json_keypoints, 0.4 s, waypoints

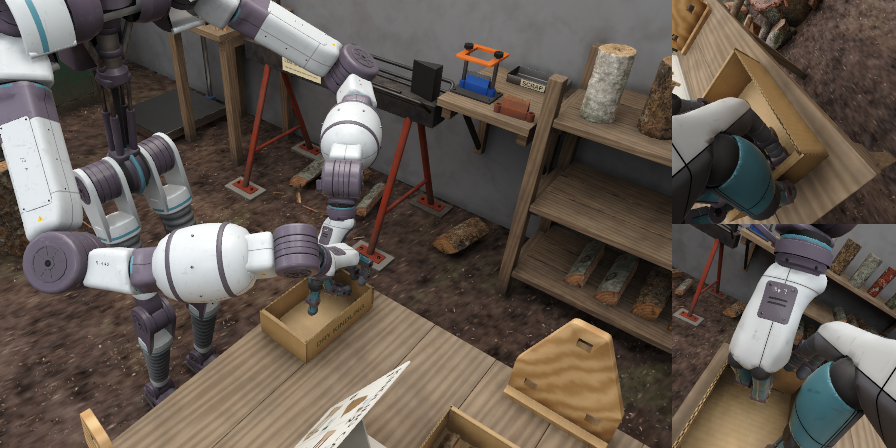R 643 27 882, -4 8 -100, 12 99 7, 111, tips 21 -8 153, 30 124 155, 6 123 154. L 611 102 837, 32 30 -90, 2 95 32, 6, tips 21 -47 152, 30 -73 154, 6 -72 154. Base. Camera 1210 -672 1772, -50 61 -62, 77 64 1
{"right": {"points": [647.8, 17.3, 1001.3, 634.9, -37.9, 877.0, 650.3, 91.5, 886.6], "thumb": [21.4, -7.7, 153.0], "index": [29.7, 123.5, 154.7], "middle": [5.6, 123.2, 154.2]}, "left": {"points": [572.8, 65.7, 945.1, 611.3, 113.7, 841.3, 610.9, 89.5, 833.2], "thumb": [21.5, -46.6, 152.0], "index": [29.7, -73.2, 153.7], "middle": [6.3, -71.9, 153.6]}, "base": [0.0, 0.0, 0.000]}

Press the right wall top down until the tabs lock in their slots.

{"right": {"points": [647.3, 11.6, 977.3, 634.4, -43.2, 853.0, 649.8, 85.5, 862.6], "thumb": [21.4, -7.4, 153.1], "index": [29.7, 122.7, 154.2], "middle": [5.6, 122.9, 154.1]}, "left": {"points": [573.0, 65.2, 939.1, 611.3, 111.0, 834.5, 610.8, 92.2, 828.0], "thumb": [22.5, -61.5, 147.1], "index": [29.7, -65.2, 151.7], "middle": [6.3, -69.9, 152.6]}, "base": [0.0, 0.2, 0.001]}
